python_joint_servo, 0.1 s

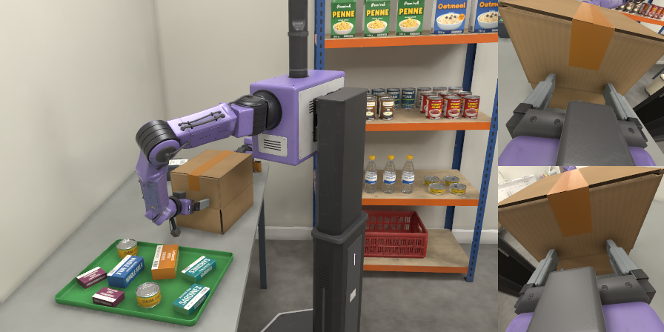R joints 37 49 112 87 -19 -72 -86, 422 -83 131, -20 94 -26, 98 21 0, 94. L joints 97 76 26 107 33 -57 -137, 353 227 130, 20 -94 -26, -98 -21 0, 94. Torso joints 825. Base. Camera -673 1216 777, 57 -74 -35, -80 -60 -4
right.servo_j([0.643, 0.857, 1.962, 1.527, -0.340, -1.252, -1.497])
right.gripper.move(0.094)
left.servo_j([1.693, 1.329, 0.450, 1.866, 0.567, -0.991, -2.393])
left.gripper.move(0.094)
torso.move(0.825)
base.move(0.000, 0.000, 0.000)

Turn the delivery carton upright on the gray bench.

right.servo_j([0.656, 0.855, 1.951, 1.537, -0.338, -1.256, -1.462])
left.servo_j([1.713, 1.333, 0.444, 1.884, 0.560, -0.975, -2.365])
